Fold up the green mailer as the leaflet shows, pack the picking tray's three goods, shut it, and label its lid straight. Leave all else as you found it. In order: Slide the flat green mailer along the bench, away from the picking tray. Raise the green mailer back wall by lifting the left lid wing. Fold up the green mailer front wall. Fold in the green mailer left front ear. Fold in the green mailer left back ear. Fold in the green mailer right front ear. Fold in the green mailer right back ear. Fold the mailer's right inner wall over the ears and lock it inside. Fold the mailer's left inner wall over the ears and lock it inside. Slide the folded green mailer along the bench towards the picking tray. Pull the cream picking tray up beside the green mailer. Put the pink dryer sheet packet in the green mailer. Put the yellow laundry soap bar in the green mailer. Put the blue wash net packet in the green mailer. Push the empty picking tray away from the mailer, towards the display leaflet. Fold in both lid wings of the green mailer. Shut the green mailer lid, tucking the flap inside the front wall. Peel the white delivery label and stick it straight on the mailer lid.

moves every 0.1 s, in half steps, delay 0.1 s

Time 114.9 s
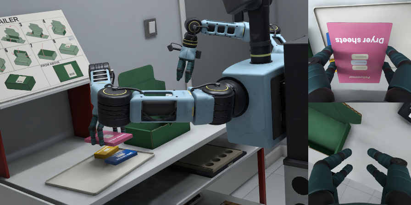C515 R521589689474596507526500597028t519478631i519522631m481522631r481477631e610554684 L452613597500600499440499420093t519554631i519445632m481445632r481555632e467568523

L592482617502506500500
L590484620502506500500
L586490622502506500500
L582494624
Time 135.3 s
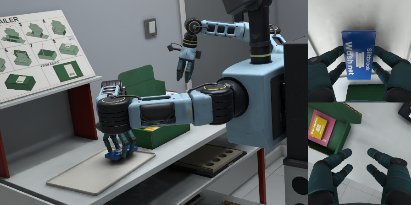C515 R521589689474596507526500597028t519478631i519522631m481522631r481477631e610554684 L456626600500600500425500566050t519531631i519466631m481466631r481532631e466574524

L502456498
hold
hold
hold
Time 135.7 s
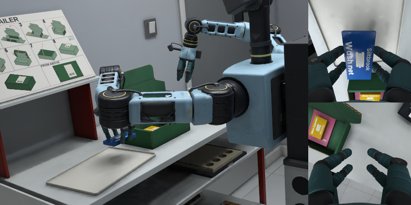C515 R521589689474596507526500597028t519478631i519522631m481522631r481477631e610554684 L456618600500600500425500567050t519531631i519466631m481466631r481532631e466572525

L511492511500470500500
L519484525500440500500
L526480537500416500500
L528480539500412500500
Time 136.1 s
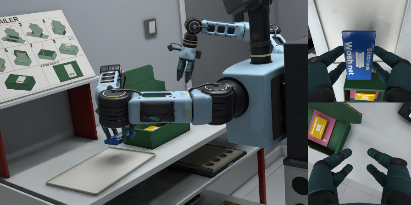C515 R521589689474596507526500597028t519478631i519522631m481522631r481477631e610554684 L458616603500600500413500549050t519531631i519466631m481466631r481532631e466571528

L530478543500410500500
L532478544500410500500e505482550
L535478550500410502500e509476552
L537482554500412502500e511478556
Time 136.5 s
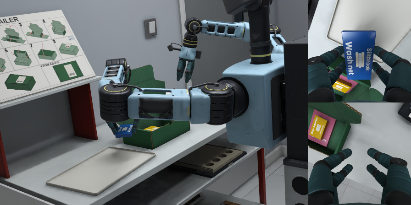C515 R521589689474596507526500597028t519478631i519522631m481522631r481477631e610554684 L463613611500600500400500496050t519531631i519466631m481466631r481532631e467568536

L541484560500418500500e513488563
L543488564502426500500e515492567
L546492572502442500500e522490575
L550496582502456502500e530490585
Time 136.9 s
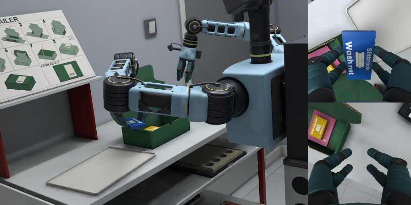C515 R521589690474596507526500597028t519478631i519522631m481522631r481477631e610554684 L469610622500600499414500449050t519531631i519466631m481466631r481532631e470565548

L561498595502466500500
L570500607502470500500
L574502614502470500500
L570506613502472502500
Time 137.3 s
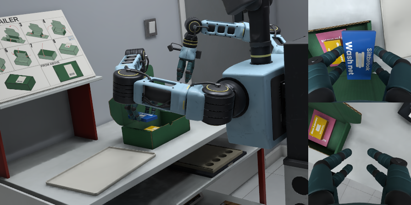C515 R521589690474596507526500597028t519478631i519522631m481522631r481477631e610555684 L480610639500600499427500431050t519531631i519466631m481466631r481532631e478564566

L546526580502480502500
L520550541
L501574510
L496582498
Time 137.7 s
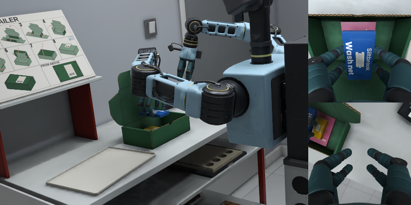C515 R522589690474596506526500597028t519478631i519522631m481522631r481477631e610555684 L487614653500600499435499424050t519531631i519466631m481466631r481532631e486566576

L498570496
L502550498t500491498i500516497m500516497r500486497
L502526498t500497499i500505499m500505499r500495499
Lt500501500i500499500m500499500r500501500
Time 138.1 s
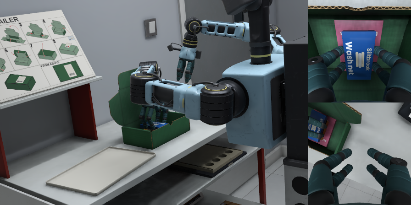C515 R521589690474596506526500597028t519478631i519522631m481522631r481477631e610555684 L487627653500600499435499424050t519531630i519466631m481466631r481532631e485572576

Lt500503500i500497500m500497500r500503500
Lt500504500i500495500m500495500r500504500
Lt500510500i500491500m500491500r500509500
Lt500508500i500493500m500493500
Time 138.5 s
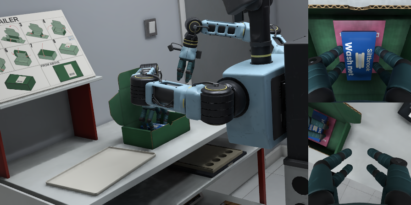C515 R521589690474596506526500597028t519478631i519522631m481522631r481477631e610555684 L487628653500600500435500424058t519536630i519462631m481462631r481536631e485573576

Li500497500m500497500r500505500
hold
Li500501500
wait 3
L500494496
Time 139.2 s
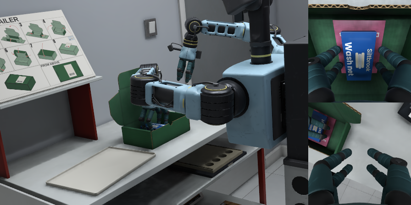C515 R521589690474596506526500597028t519478631i519522631m481522631r481477631e610555684 L487628653500600500435500424069t519543630i519457631m481457631r481542631e485572576

L500486496
L500458496
L500436498
L502442498
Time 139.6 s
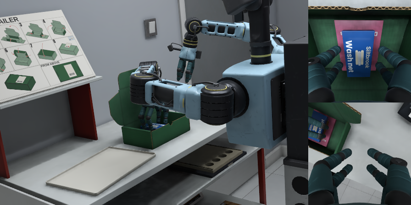C515 R521589690474596506526500597028t519478631i519522631m481522631r481477631e610555684 L487622653500600500435500424069t519543630i519457631m481457631r481542631e485570576

hold
hold
hold
hold
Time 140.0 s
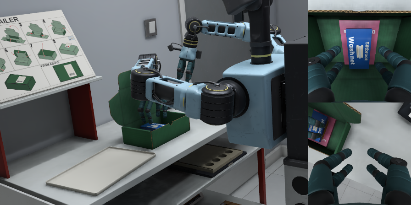C515 R521589690474596506526500597028t519478631i519522631m481522631r481477631e610555684 L487618653500600500435500424069t519543630i519457631m481457631r481542631e486568576

hold
hold
L500498494
hold
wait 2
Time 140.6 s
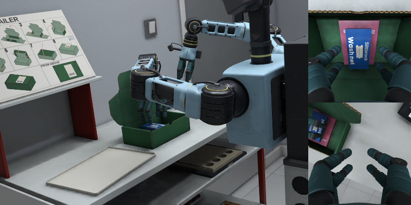C515 R521589690474596506526500597028t519478631i519522631m481522631r481477631e610555684 L487618653500600500435500424069t519543630i519457631m481457631r481542631e485568576

hold
L499460482t500487500i500513500m500513500r500487500
L494426464500502500500
L475426433500514500500t500487500i500512500m500512500r500488500
L453458406500526500500t500489500i500512500m500512500r500489500
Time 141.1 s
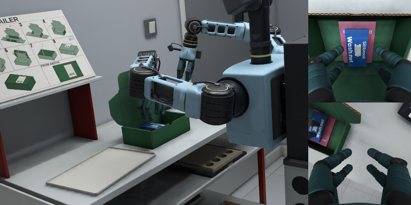C515 R521589690474596506526500597028t519478631i519522631m481522631r481477631e610555684 L486613651500600500435500424052t519533631i519465631m481465631r481534631e484565574

L436488387498536498500t500498500i500504500m500504500r500496500
L428500380498540498500t500494499i500511498m500511498r500489498
L432506379498540498500t500499500i500502500m500502500r500498500
L438510379498542500500t500494499i500509498m500508498r500492498
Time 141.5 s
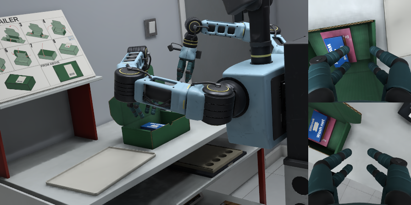C515 R521589690474596506526500597028t519478631i519522631m481522631r481477631e610555684 L475608631500600500420500440032t519524630i519476630m481476630r481523630e471564552

L450514378498550504500t500499501i500500501m500500501r500501501
L462520376498560508500t500497500i500506499m500506499r500494499
L476524375499568510500t500502501i500498501m500498501r500502501
L486528373499574512500t500501501r500502501
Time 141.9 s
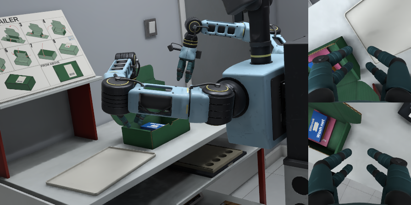C515 R521589689474596506526500597028t519478631i519522631m481522631r481477631e610555684 L467611610496600501406497467025t519521631i519481630m481480630r481519630e467568530

L494530374499576514500
L498532374499578514500
L502532376499578514500
L504532374499578514500
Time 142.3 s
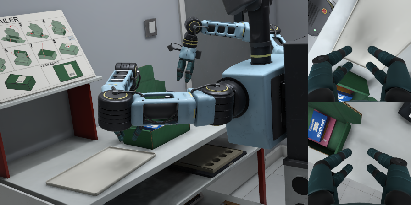C515 R521589689474596506526500597028t519478631i519522631m481522631r481477631e610555684 L465616588489599505402488513029t519523631i519478631m481478631r481522631e470572506

L506532376499576514500
L506534380499574512500
L503542408501556510500
L499552444500536508500
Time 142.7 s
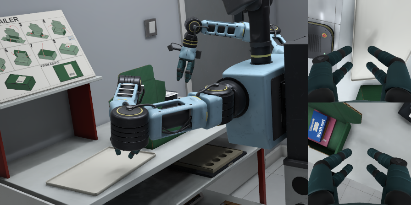C515 R521589689474596506526500597028t519478631i519522631m481522631r481477631e610555684 L465621569484598511416481550029t519523632i519478631m481478631r481522631e480576487

L497562478502516506500
L492562498502506506500
L485544513504500506500
L473520523504500506500
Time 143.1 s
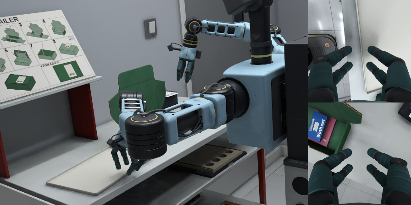C515 R521589689474596506526500597028t519478631i519522631m481522631r481477631e610555684 L464633563482597515426476563029t519523632i519478631m481478631r481522631e487578479

L460502534506500508500
L450498545507500510500
L437496555509500512500
L427496564511500513500e458498550
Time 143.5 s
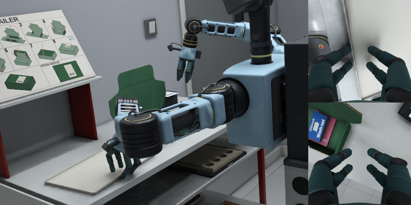C515 R521589689474596507526500597028t519478631i519522631m481522631r481477631e610555684 L458634568478596518427472562030t519523632i519477631m481478631r481522631e484578483

L419496570513500515500e459496552
L417496570515500515500e463496554
L417496570515500515500e467498556
L419494570515500515500
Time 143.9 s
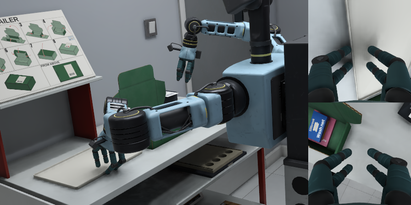C515 R521589689474596507526500597028t519478631i519522631m481522631r481477631e610554684 L444634580471593524429463560030t519523632i519477631m481478631r481522631e477578492

L417496570513500517500i500501500
L417496570513500517500
L417496570513500517500
L419496568515500515500
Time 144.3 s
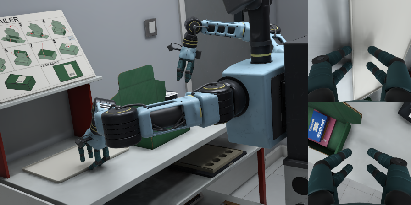C515 R521589689474596507526500597028t519478631i519522631m481522631r481477631e610554684 L429633593464588531433453557029t519523632i519478631m481477631r481522631e471578503

L423496564513498515500
L429496560511498513500e485500561
L442496549508500510500e489502555
L458496538e492498544
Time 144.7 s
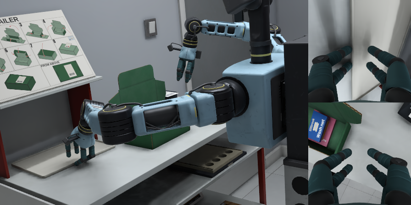C515 R521589689474596507526500597028t519478631i519522631m481522631r481477631e610554684 L413633606457582537437443553029t519523632i519478631m481477631r481522631e467579516

L475496521502500504500i500499500e496500530
Lm500501501e499500514
hold
Lm500501500
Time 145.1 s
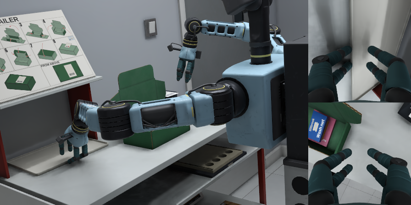C515 R521589689474596507526500597028t519478631i519522631m481522631r481477631e610555684 L409632609455581538438441553030t519523632i519477631m481477631r481522631e467579520

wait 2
Lm500501500
L502498500m500502500
L502498502
Lm500502499
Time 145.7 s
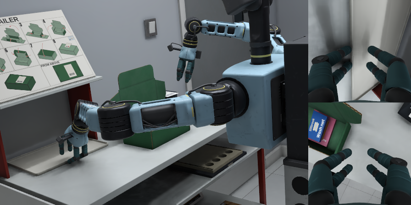C515 R521589689474596507526500597028t519478631i519522631m481522631r481477631e610555684 L409632610455581538438441553030t519523632i519477631m481477632r481522631e467579520

hold
hold
L517480485
L535458470
L546430460494500492500m500500501
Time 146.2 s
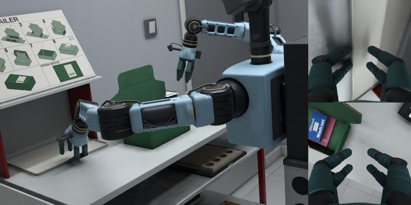C515 R521589690474596506526500597028t519478631i519522631m481522631r481477631e610555684 L410631609455581538438441553030t519523632i519477631m481478631r481522631e467578517

L550414457487500485500m500499500
L548406462483500479500
L548410465479504477500
L549418473473524479500
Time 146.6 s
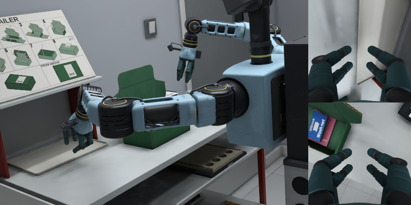C515 R521589689474596507526500597028t519478631i519522631m481522631r481477631e610555684 L418617602462586532434450556030t519523632i519477631m481478631r481522631e468573513

L551428477467548482500
L555440485465568484500
L558450489465576484500
L558458495463578484500
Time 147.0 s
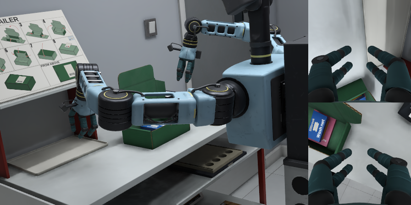C515 R521589689474596507526500597028t519478631i519522631m481522631r481477631e610555684 L426606598476594525445466577030t519523632i519477631m481477631r481522631e468569515

L556460495463580484500
L556462497463580484500
L552464497465576486500e501472558
L538474498475552489500e502474544
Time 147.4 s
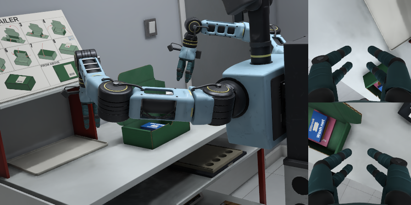C515 R521589689474596507526500597028t519478631i519522631m481522631r481477631e610555684 L437599597496600508492492599030t519523632i519477631m481477631r481522631e467564525

L520488499488528495500e501486524
hold
L502500498
hold
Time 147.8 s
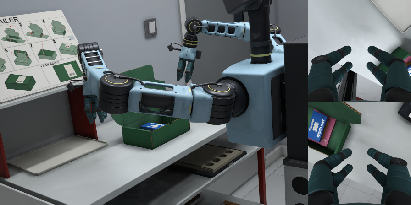C515 R521589689474596507526500597028t519478631i519522631m481522631r481477631e610554684 L441597597500600500509500600030t519523632i519477631m481477631r481522631e468562528

R500496498500498498500 L504496502500504500500
R490482497499486488500 L513482525500530500500
R480468493499472478500 L523466553500558500500
R472460491497462472500 L530456569500580500500
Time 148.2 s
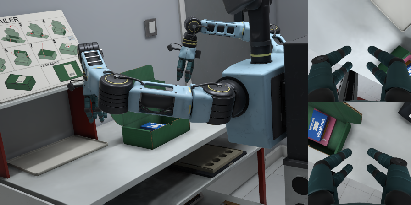C515 R520587689478597505521500598028t519478631i519522631m481522631r481477631e605552683 L442595599500600500519500598030t519523632i519477631m481477631r481522631e468561532

R472460491496460470500 L530458569502586500500e517466567
R474466493497458474500 L525468557508586504500e516472537
R474472495499458480500 L518476543520582507500
R474480499498456494500 L512486531535576510500
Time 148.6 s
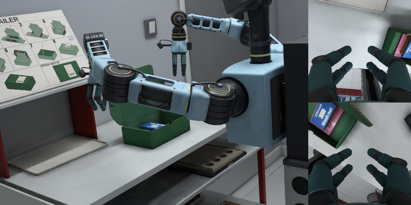C515 R515581688494600499496500600028t519478631i519522631m481522631r481477631e590549678 L446588611500600502565498576030t519523632i519477631m481477631r481522631e470556540

R472486503496454506500 L507494528547572510500
R470492508495452514500 L503504526555568509500
R469496512493452518500 L499508526559568509500
R469500516493452518500 L495514522559568509500
